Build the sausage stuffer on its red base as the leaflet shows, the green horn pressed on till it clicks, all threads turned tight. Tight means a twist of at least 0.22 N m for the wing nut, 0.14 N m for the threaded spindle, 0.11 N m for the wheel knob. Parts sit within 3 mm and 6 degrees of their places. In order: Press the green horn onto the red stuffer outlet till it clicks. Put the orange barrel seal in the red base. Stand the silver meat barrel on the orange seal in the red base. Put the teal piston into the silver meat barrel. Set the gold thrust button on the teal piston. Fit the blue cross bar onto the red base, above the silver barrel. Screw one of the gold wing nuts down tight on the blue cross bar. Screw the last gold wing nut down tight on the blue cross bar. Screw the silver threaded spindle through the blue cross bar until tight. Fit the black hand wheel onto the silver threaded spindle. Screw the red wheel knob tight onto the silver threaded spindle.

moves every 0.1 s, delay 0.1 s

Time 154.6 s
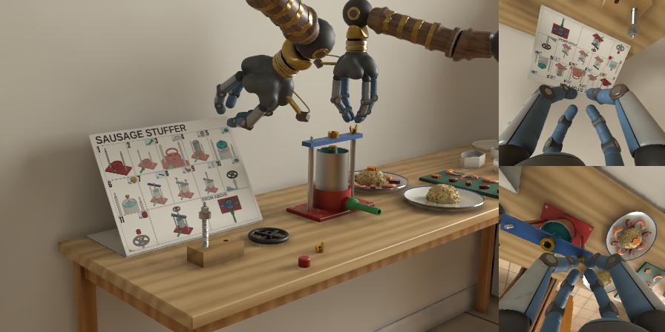C514 R576587742501600500584499555021t500480679i519501678m500520679r480500679e669532697 L491568646441561553506569427031t500526679i526500679m500474679r474500679e491473530

R501499500499447501500
R502499500499447501500e512482530
R501499499499448501500
R501499500499448500500e509477533
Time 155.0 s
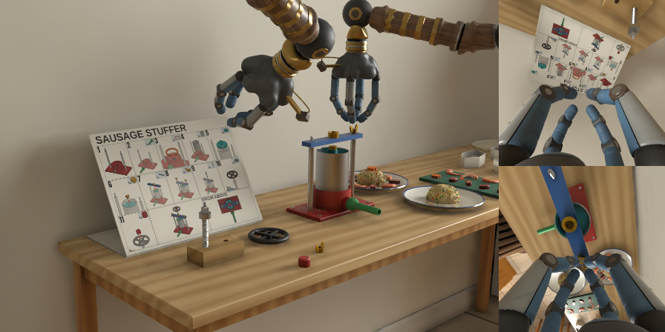C514 R576587742501600500519500598021t500480679i519500678m500520679r480500679e675525709 L491568646441561553506569427031t500526679i526500679m500474679r474500679e491473530

R501499500499447500500
R501499501499448500500e506475532
R501499500499448501500
R501499500499447501500e503473530
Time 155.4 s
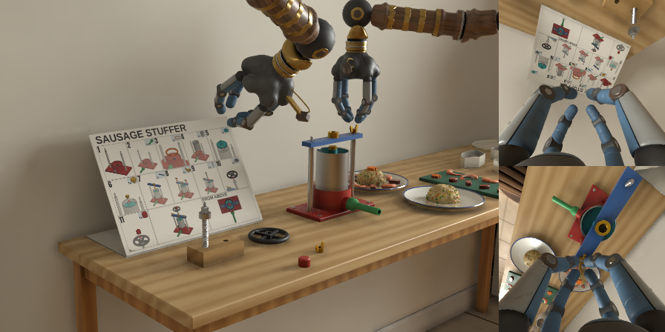C514 R576587742501600500442501582021t500480679i519500678m500520679r480500679e678515723 L492568647441561553506568427031t500526679i526500679m500474679r474500679e491473530

R501499499499447500500
R501498500500448500500
R501499499499448501500e497471525
R501499499499448501500
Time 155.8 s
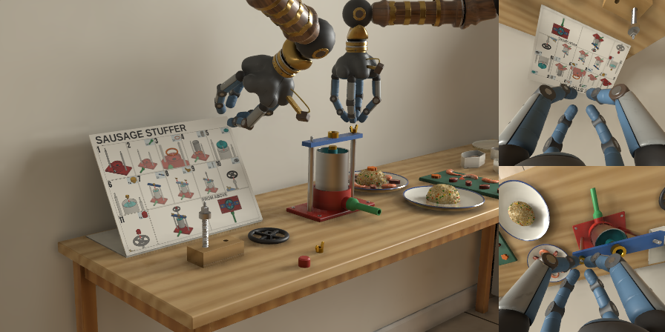C514 R576587742501600500401501515021t500480679i519500678m500520679r480500679e679503734 L492568647441561553506568427031t500526679i526500679m500474679r474500679e491473530

R501499500499448500500
R501499500499447500500
R500498500500447501500e491471519
R500498499500448501500
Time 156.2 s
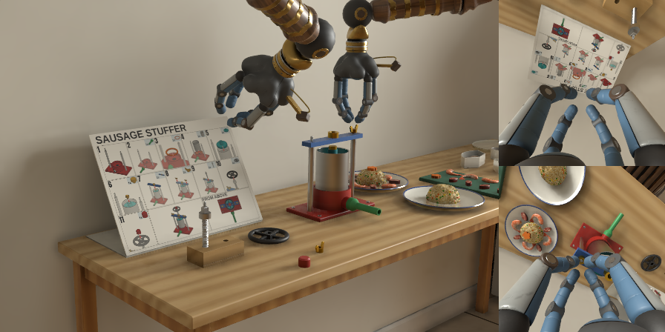C514 R576587742501600500421500439021t500480679i519500678m500520679r480500679e677490743 L492568647441561553506568427031t500526679i526500679m500474679r474500679e491473530

R501499499500448500500
R501499499499449500500
R501502500499456500500
R501511499500475500500
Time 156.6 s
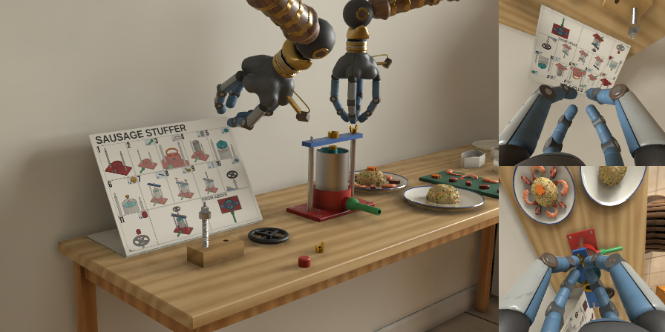C514 R576587742501600500486500401021t500480679i519500678m500520679r480500679e673480749 L492568647441561553506568427031t500526679i526500679m500474679r474500679e491473530

R501517499500499500500e494507497
R501513499500525500500e500516492
R501506500500543500500
R502502498500549500500
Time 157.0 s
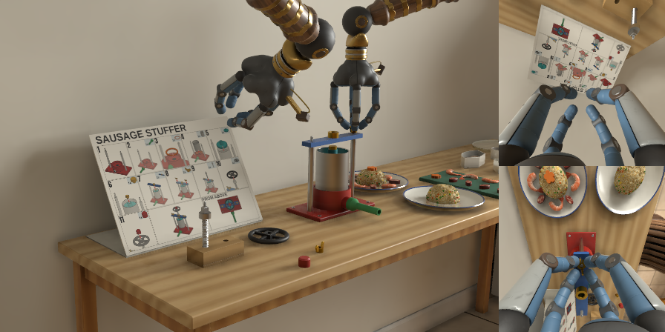C514 R576592742501600499475500403021t500480679i519500678m501520679r480500679e674486746 L491568647441561553506568427031t500526679i526500679m500474679r474500679e491473530

R501500498501550500500m499499499
R501499499501550500500
R501500499501550500500e503524483
R501500498501550500500t500501500m499500500
